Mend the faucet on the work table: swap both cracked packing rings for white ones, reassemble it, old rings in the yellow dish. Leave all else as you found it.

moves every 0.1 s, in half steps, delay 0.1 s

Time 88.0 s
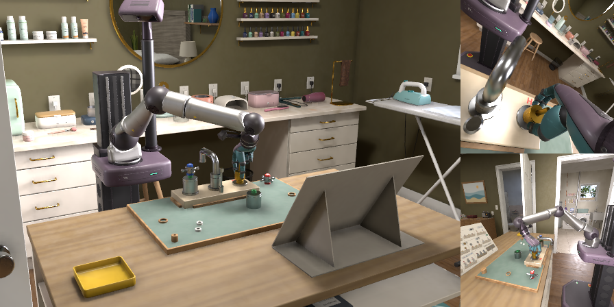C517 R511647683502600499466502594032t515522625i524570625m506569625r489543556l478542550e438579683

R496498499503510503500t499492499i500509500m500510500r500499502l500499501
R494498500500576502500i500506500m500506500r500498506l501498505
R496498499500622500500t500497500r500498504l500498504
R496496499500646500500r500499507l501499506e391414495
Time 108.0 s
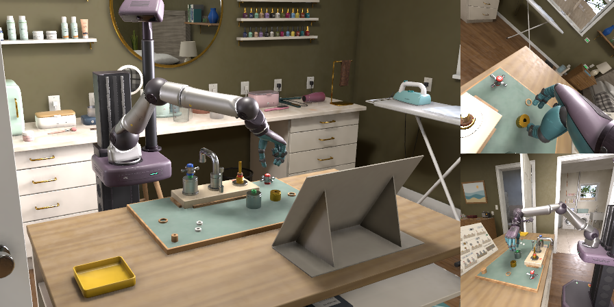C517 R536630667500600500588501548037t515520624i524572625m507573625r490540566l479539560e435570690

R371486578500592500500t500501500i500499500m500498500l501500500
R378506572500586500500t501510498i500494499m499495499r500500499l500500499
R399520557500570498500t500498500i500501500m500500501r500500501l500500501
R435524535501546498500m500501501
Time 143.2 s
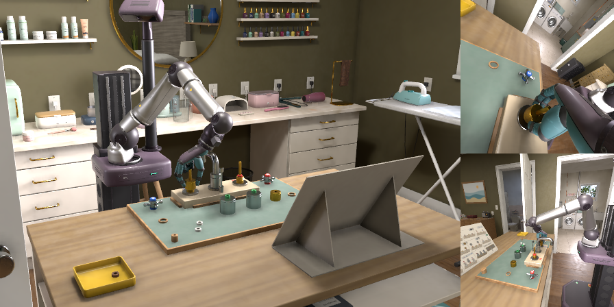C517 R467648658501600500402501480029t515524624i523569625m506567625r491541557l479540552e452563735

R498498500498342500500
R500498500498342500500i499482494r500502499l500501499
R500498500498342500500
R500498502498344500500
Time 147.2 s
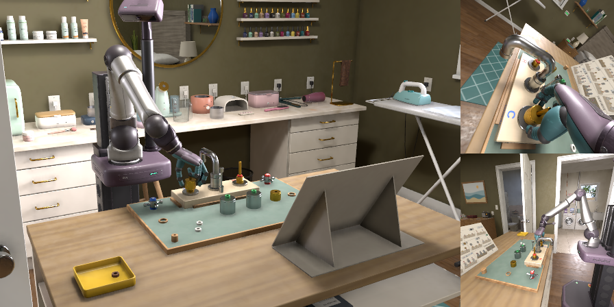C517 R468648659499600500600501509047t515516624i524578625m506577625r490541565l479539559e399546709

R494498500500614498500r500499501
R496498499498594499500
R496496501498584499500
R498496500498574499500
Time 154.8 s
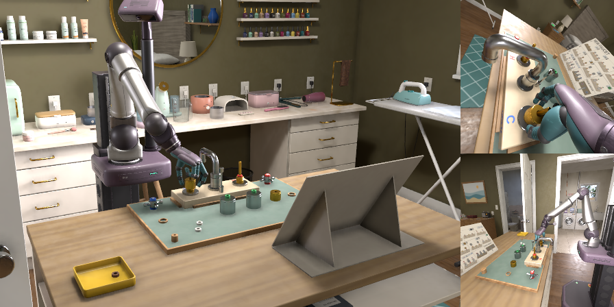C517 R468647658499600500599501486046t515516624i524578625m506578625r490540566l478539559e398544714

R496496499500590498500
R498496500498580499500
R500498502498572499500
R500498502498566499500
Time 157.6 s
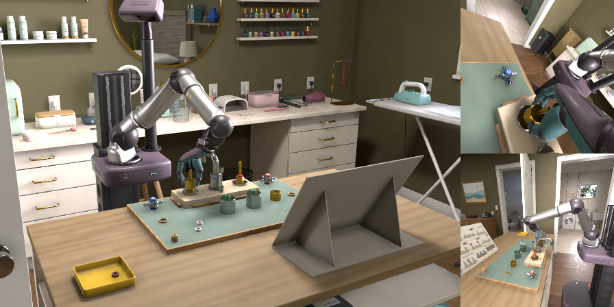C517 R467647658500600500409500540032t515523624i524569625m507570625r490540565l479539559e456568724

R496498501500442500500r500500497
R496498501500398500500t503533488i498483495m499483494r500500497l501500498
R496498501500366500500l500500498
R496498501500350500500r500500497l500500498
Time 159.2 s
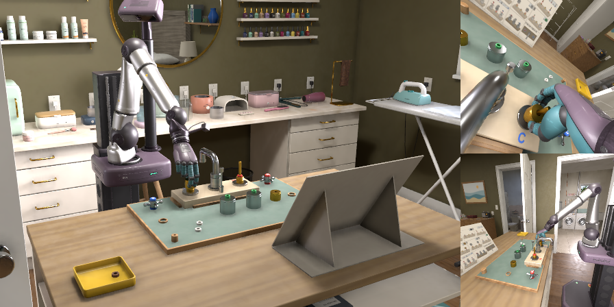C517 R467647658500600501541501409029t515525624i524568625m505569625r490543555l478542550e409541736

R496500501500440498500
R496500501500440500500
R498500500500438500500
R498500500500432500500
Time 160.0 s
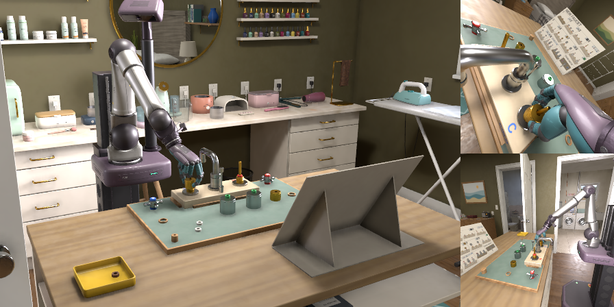C517 R467647658498600499590501457029t515525624i525568625m505569625r490543555l478542550e399542725

R500498500503368497500
R498498500503352497500
R498498500501344498500
R498498500502342500500
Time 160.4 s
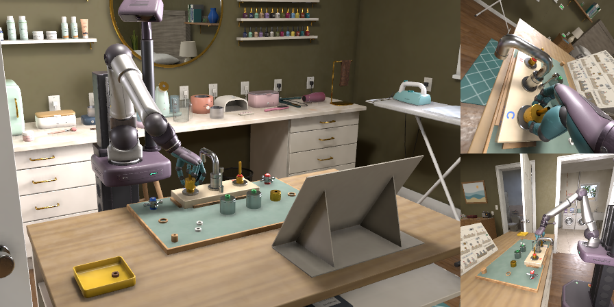C517 R467647658499600499598501521029t515524624i525568625m505569625r490543555l478542550e399545711

R498498500502342500500
R498498500502342501500
R498498500502342501500t501519495i498490498m501491497
R498498500503342503500t500502500i500499500m500499500e572568428
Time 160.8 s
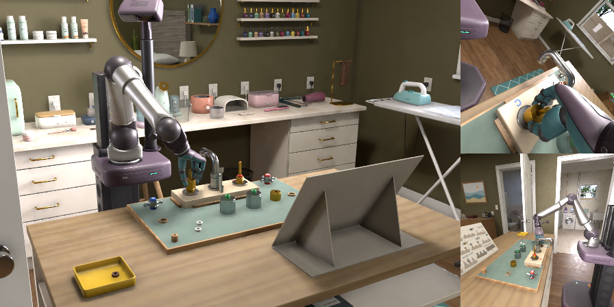C517 R467647658501600498551501586029t515524624i525568625m505569625r490543555l478542550e402554693

R498498500503364503500t500498500i500502500m500502500
R498500500503408503500t500497500i500504500m499504500
R498500500502472501500t499492500i500509500m500509500r500499502l500499501
R496498501500544502500i500509500r500498504l500499503
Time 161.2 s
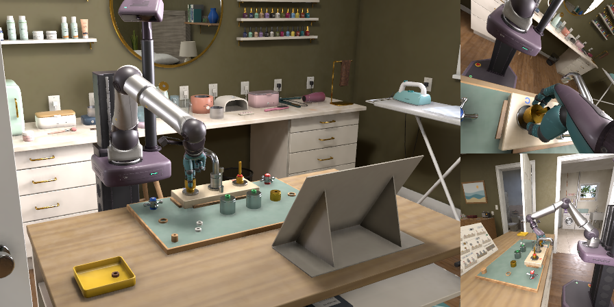C517 R468647658501600499487501599036t516521624i524571625m505572625r490543555l478542550e411563684

R496498501500600500500t499495500i499504500m501504500r500497505l501498506
R496498501500636500500t500499500r500498506l500499504
R498498500502650500500t500501500r500499504
R498498500501656498500l500500502
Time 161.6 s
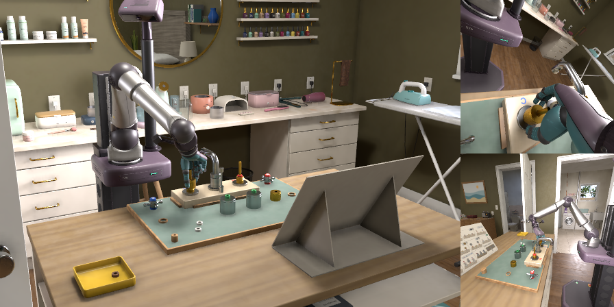C517 R467647658500600499532501595048t515515624i524577625m506578625r490540562l478540556e407559687

R498496499501658498500t500501500r500500502
R498498499500660498500r500500502
R496498499500660498500r500500502l500500502
R496498499500660498500r500500502
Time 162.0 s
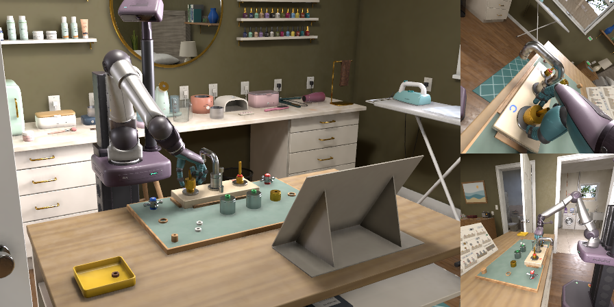C517 R468647658500600500586501551047t515516624i523577625m506578625r490540564l478540557e399550701

R496498499500650498500l501500501
R496498499500628498500l501499501
R496498501500604498500
R496498501500588498500
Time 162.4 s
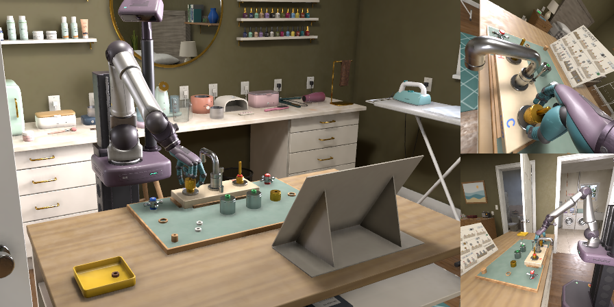C517 R467647658499600500595501469047t515516624i523577625m506578625r490540566l479539559e398543718

R499496502498578499500
R500496502498572499500
R500496502498566499500
R500496502500562498500
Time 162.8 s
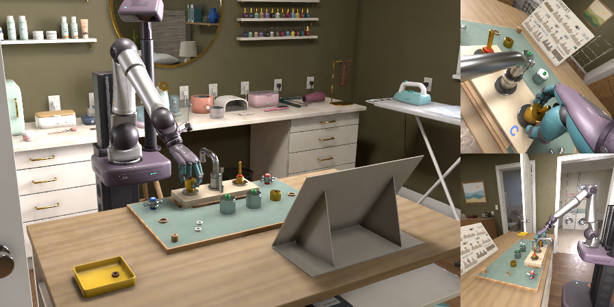C517 R467647658499600500575501434047t515516624i523577625m506578625r490540566l479539559e400541728

R500496500500560498500
R500496500500562498500
R500498500500568498500
R500498498498576499500
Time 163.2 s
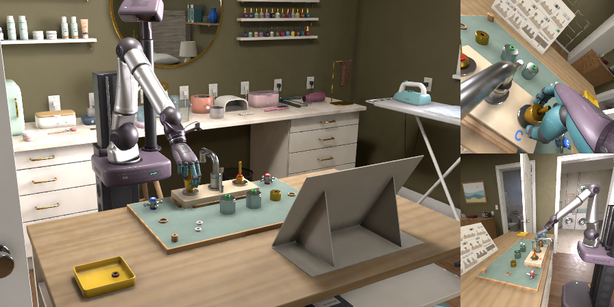C517 R467647659499600501551501414047t515516624i523577625m506578625r490540566l479539559e405541733

R500496498498584499500e557510531
R500496498496596501500
R500494498498616500500
R500496498498636500500
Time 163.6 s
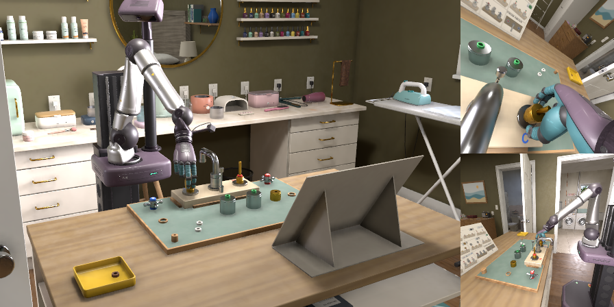C517 R467647658500600501516501401047t515516624i523577625m506578625r490540566l479539559e412542737

R498496500498648500500
R499498502498656500500
R499500504500658500500
R500502506500658500500
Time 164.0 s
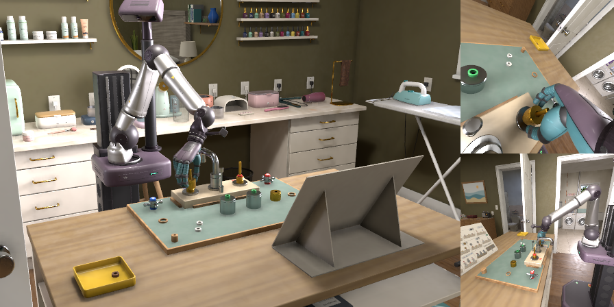C517 R467646658500600499439500421047t515516624i523577625m506578625r490540566l479539559e429548739

R501504504502658500500
R501504506502658500500t500505500i500495500m500495500
R501502504503658497500
R501502504503636497500t500505500i500495500m500495500
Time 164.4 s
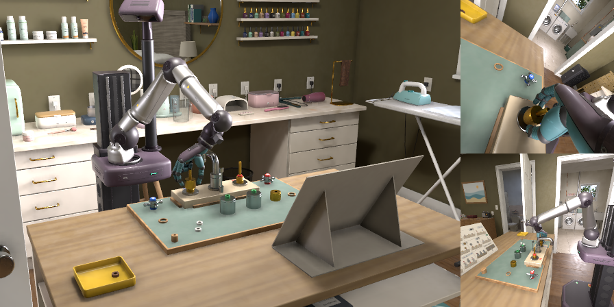C517 R467646658500600498400499491042t515518624i523575625m506575625r490540566l479539559e448559733

R500502502503594497500t500504500i500496500m500495500
Rt500504500i500496500m500495500
Rt500501500i500496500m500495500
Rt501504499i500498500m500498499
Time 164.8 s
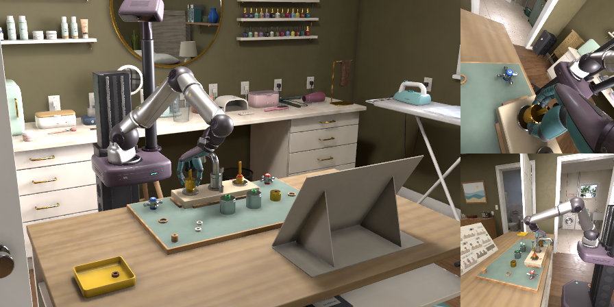C517 R467647658500600499408500539034t515522625i524570625m506570626r490540566l479539559e454567724

R498500500502502500500t502518496i499493498m500492497r500501498l500500498
Rt503531490i498487496m500486494r500500497
Rt504535487i498484495m500484493l501500497
Ri498482495m499483493r500500497
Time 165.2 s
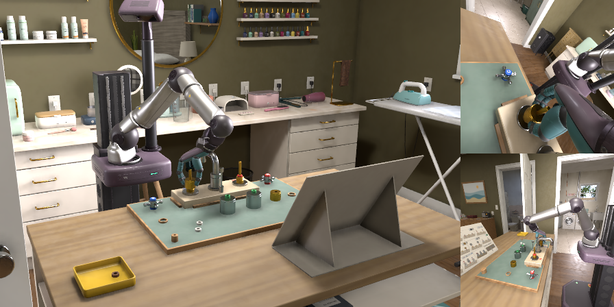C517 R468647658500600500409500541030t514524624i524569625m506569625r490540564l479539558e454567723

R496498501500480500500r500500497l501501497
R496498501500438500500r500500497
R496498501500394500500r500500497l500500498
R496498501500364500500r500500497l500500498
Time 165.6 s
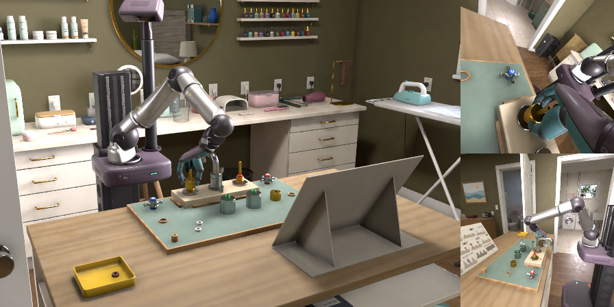C517 R468647658500600500404500527029t515525624i524569625m505568625r490540561l479540554e454566725

R496498501500348500500
R498496500498344500500
R498496500498342500500t504534487r499501498l500501499
R498496500498342500500
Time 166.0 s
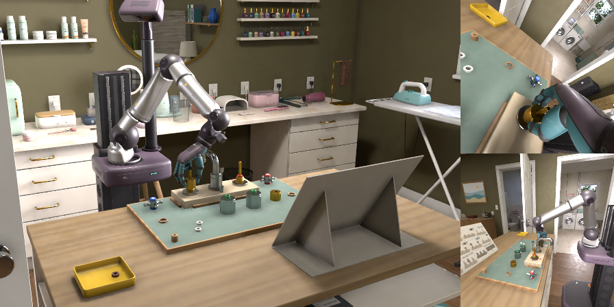C517 R467647658501600500412500453029t515524624i524569625m505568625r491540558l479540553e444556736

R498496500498342500500
R500496500498342500500m501485494r500501499l500501499
R500496502498350500500
R500496502498370500500
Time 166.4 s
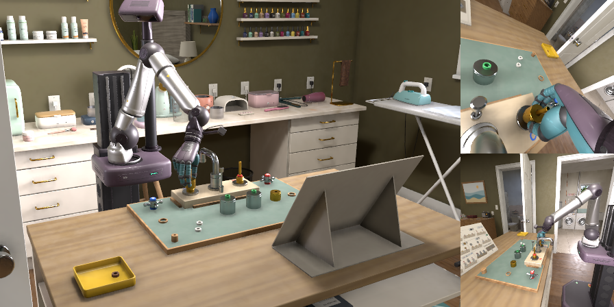C517 R467647658500600500464500407029t516524624i524568625m505567625r490541557l478541552e425546740

R500498502500390498500t503535487r500502499
R500498502500406498500
R499496502500416498500
R499496502498426499500
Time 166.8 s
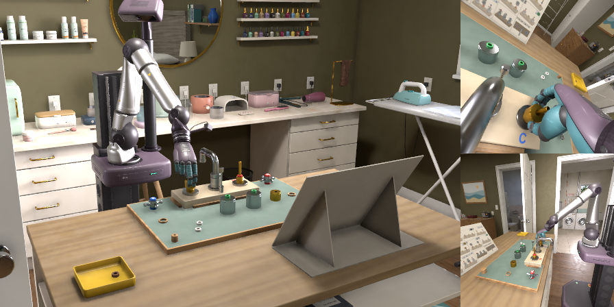C517 R467647658500600501532501405029t515524624i524569625m507568625r490543556l478541551e410542737

R499496502498434499500
R499498502498438500500
R499496502500440500500
R499496502500438500500
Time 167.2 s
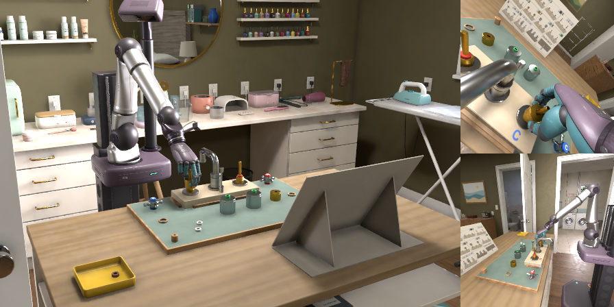C517 R467647658499600500563500422029t515525624i524569625m507568625r490543556l478541551e404541733

R499496502501432498500
R500496502501426498500
R500496502501422498500
R500496502501408498500
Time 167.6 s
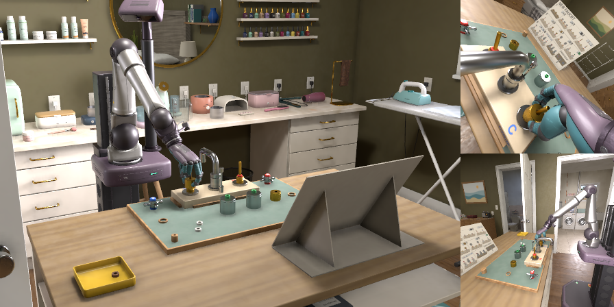C517 R467646658498600499586501448029t515525624i524569625m507569625r490543556l478541551e400541727

R500496502503386497500
R500496502503364497500
R500494502503350497500
R499494504501344498500
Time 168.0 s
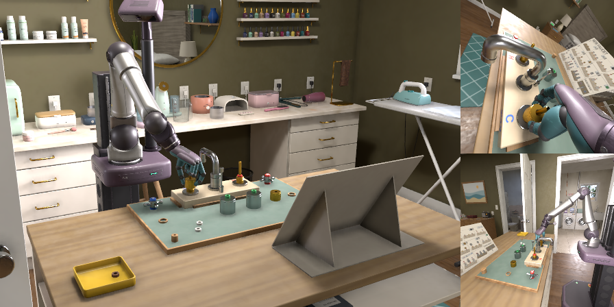C517 R467646658499600499600501494029t515525624i524569625m507569625r490543556l478541551e399544716

R499494504502342500500
R497496503502342500500
R498498500502342501500
R498498500502342501500
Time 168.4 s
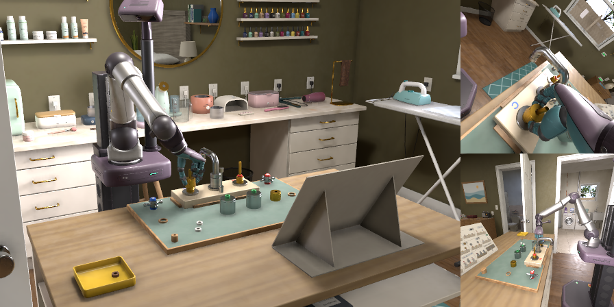C517 R467646658500600499573501568029t515525624i524569625m507569625r490543556l478541551e402551698

R498498500500342502500
R498498500500366502500
R498498500500410502500
hold
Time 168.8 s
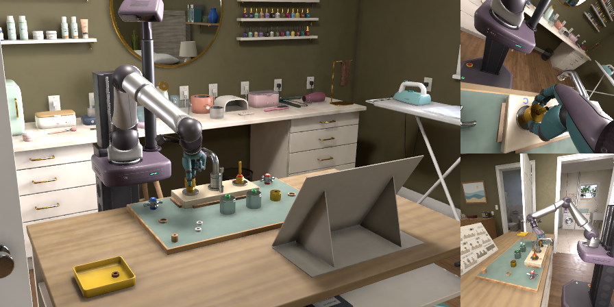C517 R467646658501600499494501600029t515525624i524569625m507569625r490543556l478541551e410561686

hold
hold
hold
hold
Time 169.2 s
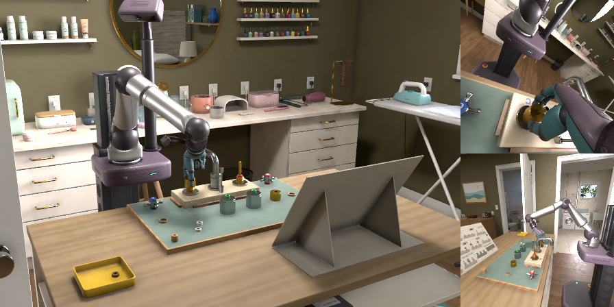C517 R467646658500600499481501598029t515525624i524569625m507569625r490543556l478541551e413563684

R497478503500506500500
R497454503500516500500
R497428503500538500500
R498414500500556500500t504533488i497481494m499483493e474462537
R498412500500566500500
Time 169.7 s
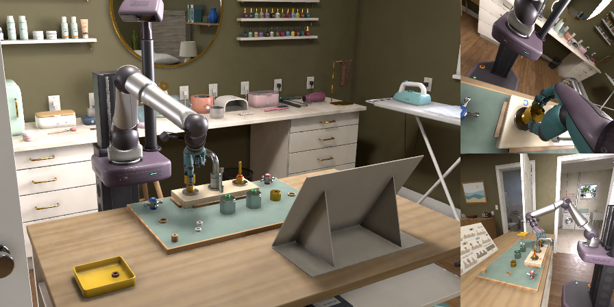C517 R467641658500600499488501599029t515525624i524569625m507569625r490543556l478541551e412561686

R498422500500562500500
R498446500502544500500
hold
R498486500
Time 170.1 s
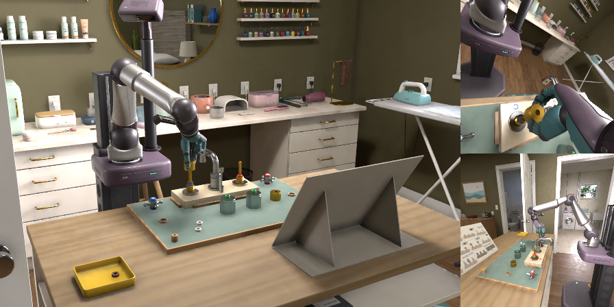C517 R467630658500600499516501599029t516525624i524569625m507568625r490543556l478541551e407555692

R498494500
hold
hold
R519498487500512500500
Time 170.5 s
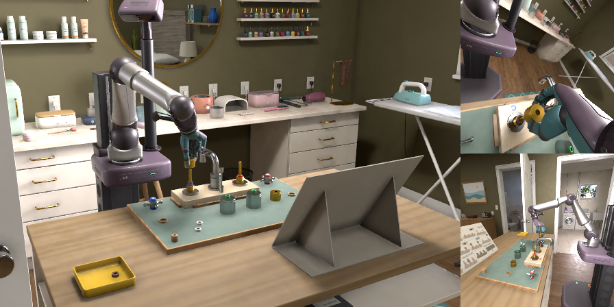C517 R467628658500600500523500597029t516525624i524569625m507568625r490543556l478541551e407555693

R544498470500526500500
R579498447500546500500
R609500427500562500500
R631498413500574500500
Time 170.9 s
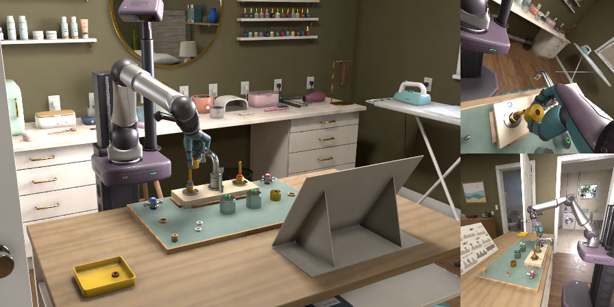C517 R471627656500600500530500595029t516525624i524569625m507568625r490543556l478541551e409557690

R641500406500582500500
R645506403500584498500
R645516403500584498500
R637542407500580498500
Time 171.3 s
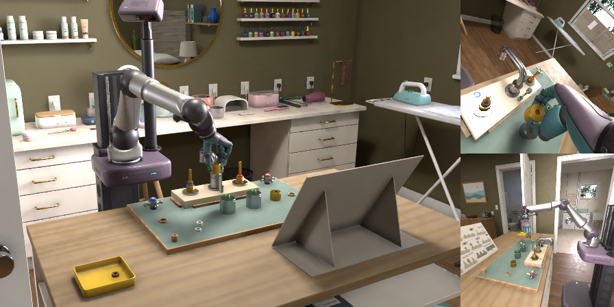C517 R492628641499600501567500575029t516525624i524569625m507568625r490543556l478541551e419566683

R627572416500572500500
R604606432500560498500
R578630449500544498500
R547628467498530499500
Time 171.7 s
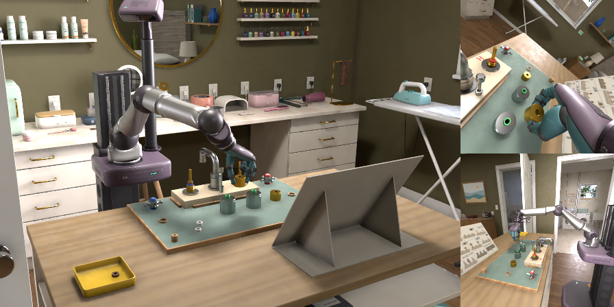C517 R512636628499600502590500544029t516525624i524569625m507568625r490543556l478541551e430579677

R524612481
R510582491
R503556497
R500536500
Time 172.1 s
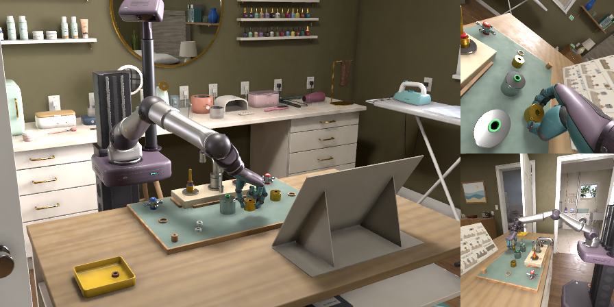C517 R518653624499600501595500533029t516525624i524569625m507568625r490543556l478541551e434587674

R498522500
R496514501
Rt502526492i498486496m499487496
Rt501509498i499495499m500496499
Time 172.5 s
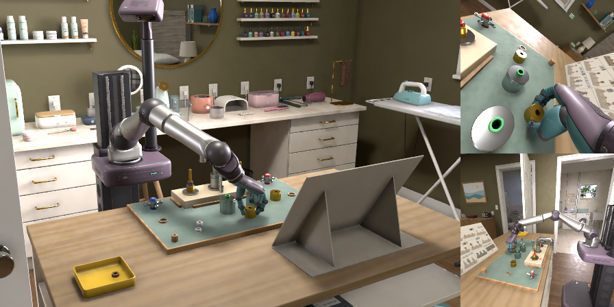C517 R519659624500600501595500532029t516525624i524569625m507568625r490543556l478541551e435589674

Rt500499500i500501500m500501500
Rt500497500i500503500m500503500
Rt500496500i500505500m500505500
Rt500493500i500508500m500508500r500498504l500500503
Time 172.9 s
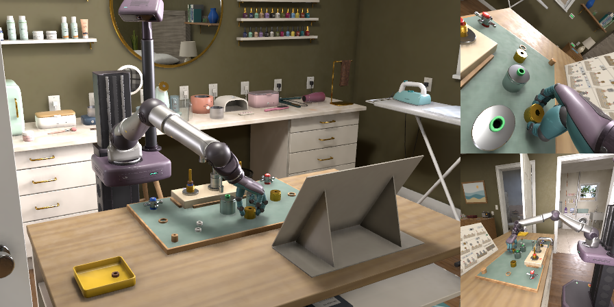C517 R519660624500600501595500532034t516522624i524571626m507570625r490543556l478541551e435589674

Rt500495500i500504500m500505500l500499503
Rt500498500i500501500m500502500r500498507l501497504
Rr500500504l501498505
Rr500500504l500500503
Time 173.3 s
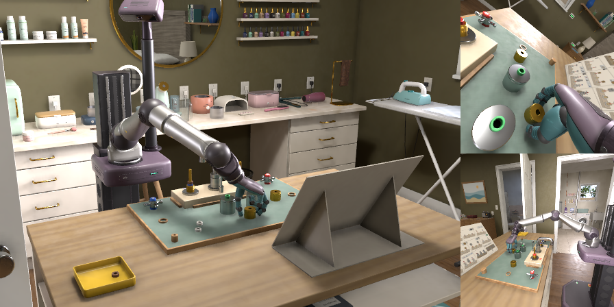C517 R519660624500600501595500532046t516516624i524577626m507577626r490541559l478541554e435589674

Rr500500502l500500503
Rr500500502
Rr500500502
Rl500500501
Rr500499501
R498494500t499501500
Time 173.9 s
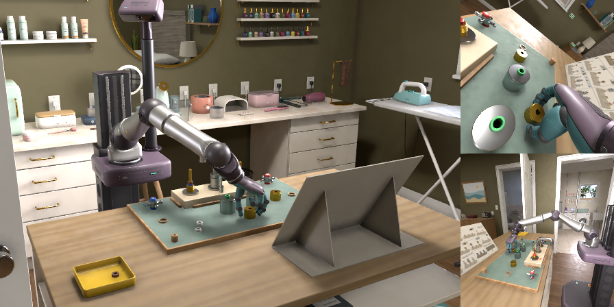C517 R519660624500600501595500532044t516517624i524576626m507576626r490541566l478539559e435589674

R498476500
R497450503
R491410506500502500500
R485378512500504500500
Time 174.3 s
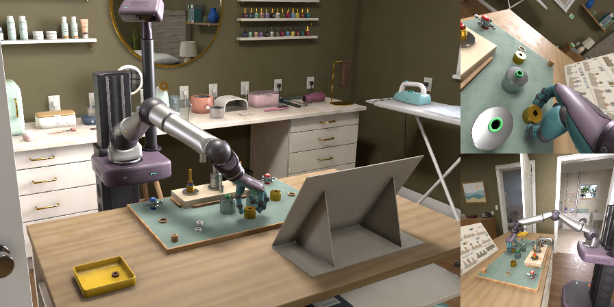C517 R519656624500600501595500532043t515518624i524576626m507576626r490540566l478539559e434588674

R465360523500508500500
R443360537500514500500t500504500i500495500m500495500e448392556
R415380557500520500500t501509499i500495499m499495499r500500499e423368577
R393404573500526500500t500504500i500496500m500496500r500501500e405358598
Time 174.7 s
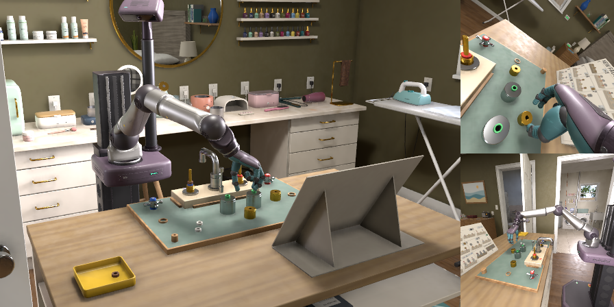C517 R514637627500600501596500528039t515520624i524574626m507574626r490540566l478539559e430577679

R375438584500530500500t501511498i499494499m500494498r500500499l501500499e395364613
R364464590500534500500t500499500i500500501m500499500r500500501l501500500
R359484596500534500500t500497500i500501500m500501500
R357496596500534500500m500503501
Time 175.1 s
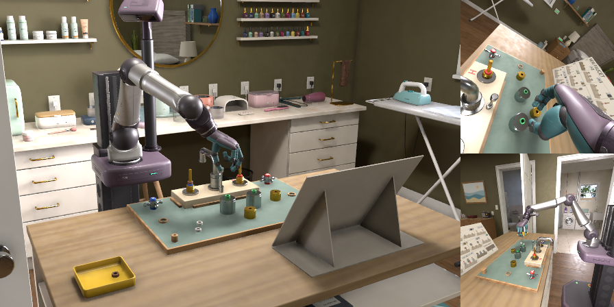C517 R499627637500600500599500515026t516528623i523569625m506569624r490540565l479539559e415556694

R357500596498534500500t500497501
R365504592498534500500
R388514578500528502500
R418524558500520502500
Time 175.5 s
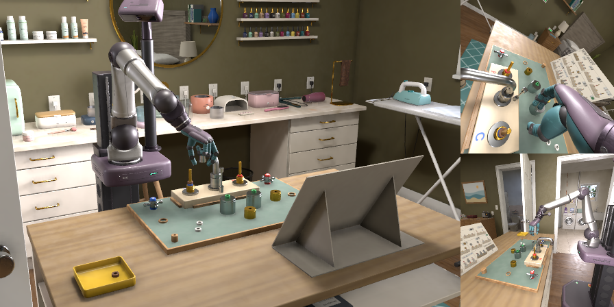C517 R476626653501600499600499495034t515522624i524571625m506571625r490540566l479539559e402544716

R451524533
hold
hold
R495502503
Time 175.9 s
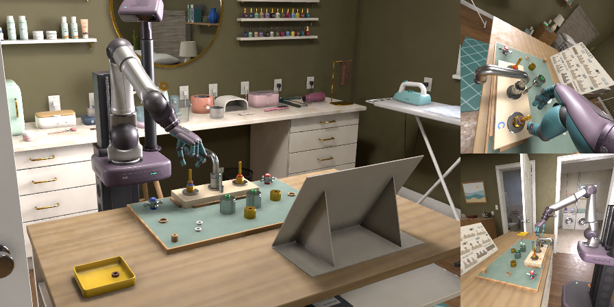C517 R468629658500600499599500488034t515522625i524571625m506571625r490540566l479539559e397541726

hold
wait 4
R498516500
R498536500
R498560500
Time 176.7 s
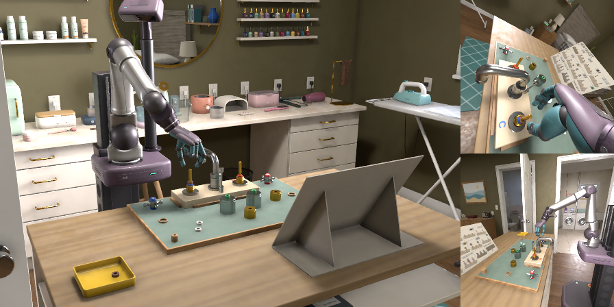C517 R468630658500600499599500488034t515522625i524571625m506571625r490540566l479539559e397541726

R498574500t500506500i500496500m500495500
R498576500500502500500
R498568499t500506500i500496500m500495500
R498548500t500505500i500495500m500495500
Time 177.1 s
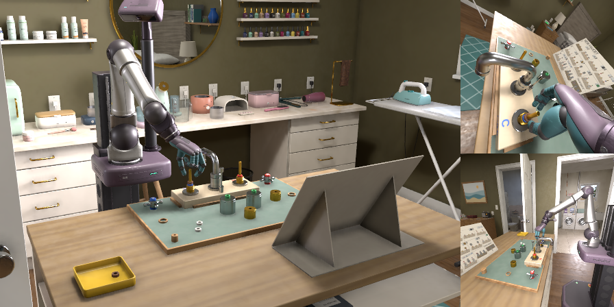C517 R468640658500600500599500488027t515526625i524568625m506568625r490540566l479539559e398542721

Rt500505500m500495500
Rt500504500i500495500m500495500
Rt500505500i500495500m500495500
Rt500500499i500495500m500495500
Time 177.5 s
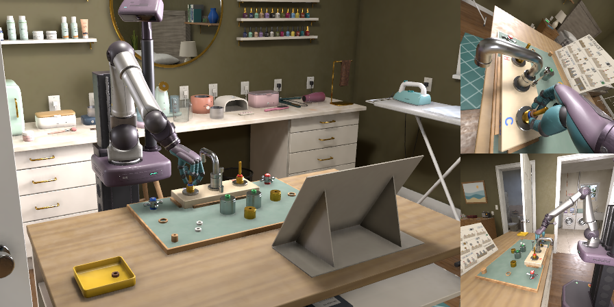C517 R468646658500600500599500487017t515531625i524563625m506562625r490540566l479539559e399543718

Ri500495500m500495500
Rt500505498i500499499m500499499
Rt501511498i499499499m500499499r500500498l500500499
Rt501514497i499499499m500498498r500500497l500500497
